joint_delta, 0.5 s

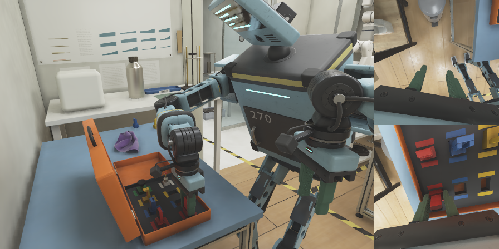R joints 103 7 -83 80 74 -93 79, 516 17 842, 0 0 -100, -14 -99 0, 29. L joints 129 65 -88 121 100 -98 27, 421 302 998, 0 0 -100, -50 -87 0, 44. Torso joints 395. Base. Camera 832 462 1293, -55 -76 -34, -80 59 -3

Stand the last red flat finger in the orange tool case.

R494500497497495505498492 B500500500
